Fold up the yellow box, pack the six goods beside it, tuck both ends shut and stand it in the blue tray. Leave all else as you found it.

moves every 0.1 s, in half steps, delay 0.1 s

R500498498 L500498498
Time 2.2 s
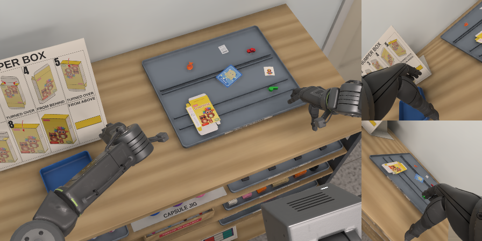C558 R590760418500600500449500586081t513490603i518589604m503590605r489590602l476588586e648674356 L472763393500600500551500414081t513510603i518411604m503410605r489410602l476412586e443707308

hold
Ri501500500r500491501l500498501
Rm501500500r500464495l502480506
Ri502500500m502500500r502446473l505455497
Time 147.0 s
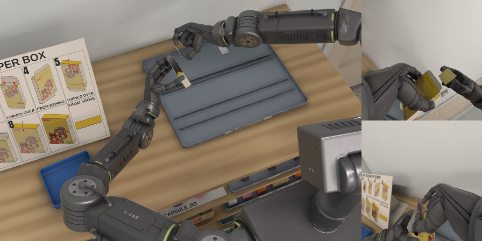C558 R506735448434567466453499588015t514520591i514558592m505537560r492534553l482533548e614686418 L504751446583464542547504412056t513494605i518426606m503426605r489426602l477429592e456740344

R480542488
R493538495
R504534499
R508522500
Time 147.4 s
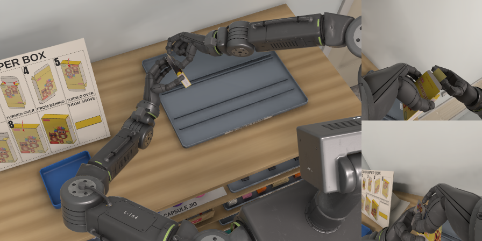C558 R502742446434567466453499588015t514520591i514558592m505537560r492534553l482533548e607685416 L504751446583464542547504412056t513494605i518426606m503426605r489427603l477429592e456740344

hold
hold
hold
hold
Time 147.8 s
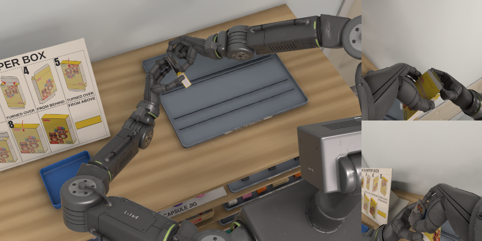C558 R502745446434567466453499588015t514520591i514558592m505537560r492534553l482533548e606685416 L504751446583464542547504412056t513494605i518426606m503426605r489427603l477429592e456740344

hold
hold
R505500497
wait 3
Ri500498500
Rt500501500i500499500
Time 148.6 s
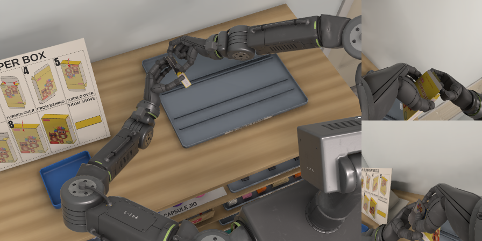C558 R503745446434567466453499588015t514520591i514558592m505537560r492534553l482533548e606684416 L504751446583464542547504412056t513494605i518426606m503426605r489427603l477429592e456740344

Rt500499500i500501500
Rt500498500
Rt500497500i500503500
Rt500497500i500504500m500500501r500500501l500500501
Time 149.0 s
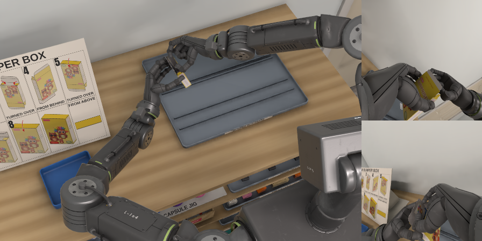C558 R503745446434567466453499588016t514519591i514558592m505537560r492534553l482533548e606684416 L504751446583464542547504412056t513494605i518426606m503426605r489427603l477429592e456740344

Rm500500502
Rr500500502
R504496499m500500502l500500501 Lr501503500
R517478505
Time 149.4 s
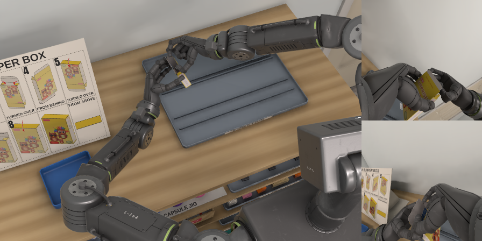C558 R503745446434567466453499588021t514516591i514562592m505537561r492534554l482533549e606684416 L504751446583464542547504412056t513494605i518426606m503426605r489426603l477429592e456740344

R538458516r500499501
R569440534
R592440551503500496500
R594478572510502480500e574540519
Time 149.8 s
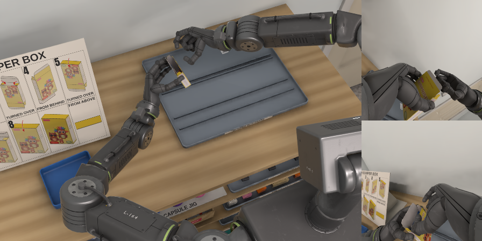C558 R509738450434567466453499588021t514516591i514562592m505537562r492534556l482533550e615688419 L504751446583464542547504412056t513494605i518426606m503426605r490426603l477429592e456740344

R583526584518504461500e523522509
R566564591524504450500e480512506
R557580593527506444500e462516509
R557586595527506444500e456530514
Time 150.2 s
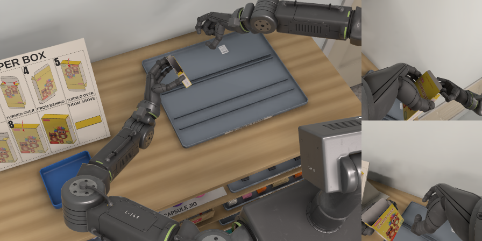C558 R524742465450583475454499589021t514516591i514562592m505537562r492533556l482533550e624693421 L505751446583464542547504412056t513494605i518426606m503426605r490426603l477429592e456740344

R559590595528506442500e449544519
R559592595528506442500e446554518
R558592597528508442500e440562517
R557592595527508444500e434572515
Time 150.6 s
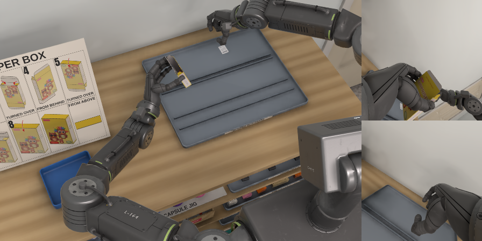C558 R536760485484598493457500590021t514516591i514562592m505537562r492533556l482533550e614702425 L505751446583464542547504412056t513494605i518426606m503426605r490426603l477429592e456740344

R555592592529508445500e429578510
R547594581526506452500e425584506
R538594565522504460500e430592502
R523590539515502474500
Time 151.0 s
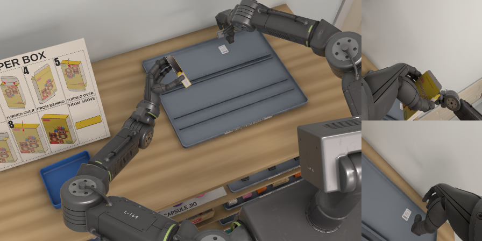C558 R545777500513599507461499592021t514516591i514562592m505537562r492533556l482533550e604715426 L504751446583464542547504412056t513494605i518426606m503426605r490426603l477429592e456740344

R511582518
R504556503
hold
R501506496
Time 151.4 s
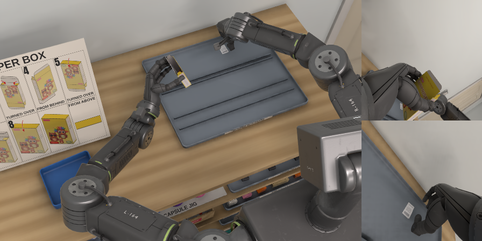C558 R547788503518598510461498592021t514516591i514562592m505537562r492533556l482533550e600723426 L504751446583464542547504412056t513494605i518426606m503426605r490426603l477429592e456740344

hold
hold
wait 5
R499520494
R496540491498498500500
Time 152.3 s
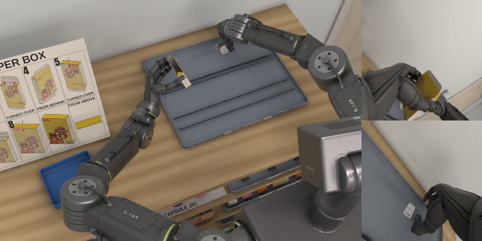C558 R547788503518598511461497592021t514516591i514562592m505537562r492533556l482533550e600724426 L504751446583464542547504412056t513494605i518426606m503426605r490426603l477429592e456740344

R496546491
R497536493
hold
hold
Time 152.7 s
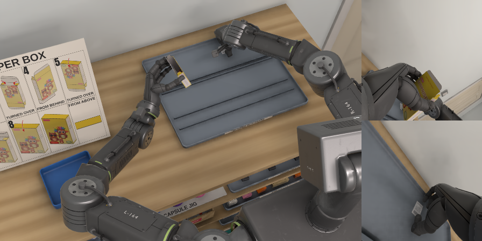C558 R546795502518598510460498592021t514516591i514562592m505537562r492533556l482533550e598728425 L504751446583464542547504412056t513494605i518426606m503426605r490426603l477429592e456740344

hold
R503498496
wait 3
R503500496
hold
R503502496
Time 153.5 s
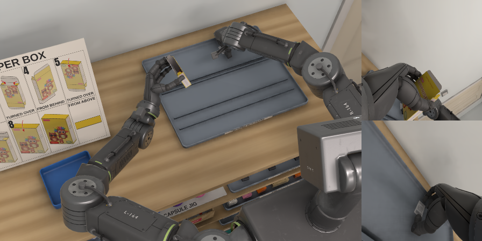C558 R546796502518598510460498592021t514516591i514562592m505537562r492533556l482533550e597729425 L504751446583464542547504412056t513494605i518426606m503426605r490426603l477429592e456740344

hold
R503502496
Ri499501500
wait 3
R503500496
R503498496
R503498496502500500500
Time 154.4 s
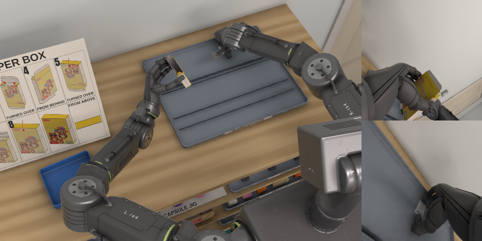C558 R546796502518598510460498592021t513516590i514562591m505537562r492533556l482533550e597730425 L504751446583464542547504412056t513494605i518426606m503426605r490426603l477429592e456740344

Rt500503500i500498500e504510499
Rt501505500i501495500
R503498496
Ri501495500
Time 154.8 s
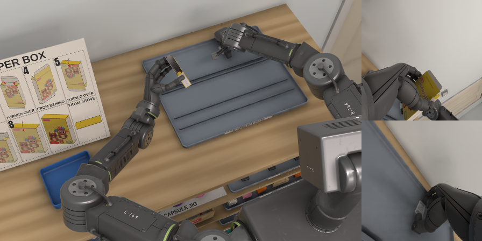C558 R546796502518598511460498592016t514519590i514560591m505537562r492533556l482533550e598730425 L504751446583464542547504412056t513494605i518426606m503426605r490426603l477429592e456740344

Rt500499500i500499500
Rt500500499i500498499m500500498r500500498l500500499
R503498496t499502499i500497499m500500497l501500498
Rt500503499r500500497
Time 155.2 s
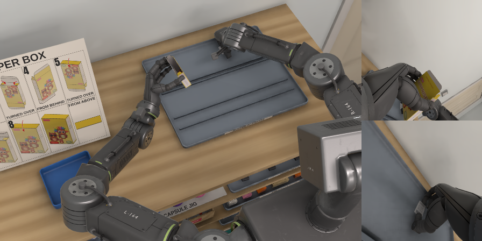C558 R546796502518598511460498592016t514519590i514558591m505537561r492533555l482533549e598730425 L504751446583464542547504412056t513494605i518426606m503426605r490426603l477429592e456740344

Rm500500497l501501498
hold
Ri501497499r500501499l500501499
hold
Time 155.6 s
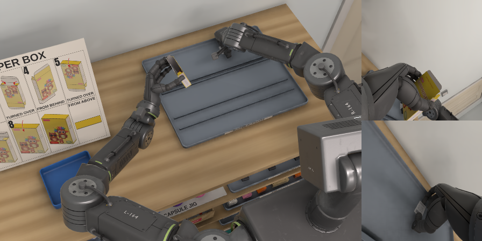C558 R546796502518598511460497592015t514520590i514558592m505537558r492533552l483534547e598730425 L504751446583464542546504412056t513494605i518426606m503426605r490426603l477429592e456740344

hold
R503496496
R503492496
R503484496
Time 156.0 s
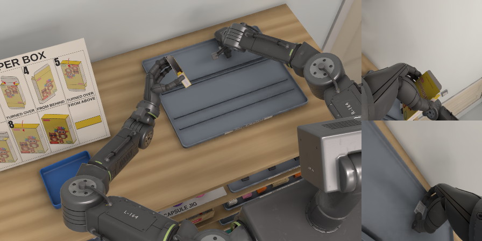C558 R546796502518598511460497592015t514520590i515558592m505537558r492534552l482534547e598730425 L504751446583464542547504412056t513494605i518426606m503426605r490426603l477429592e456740344

R501468494499500504500
R500428488493498513500
R498386477487498526500
R483368452480496539500
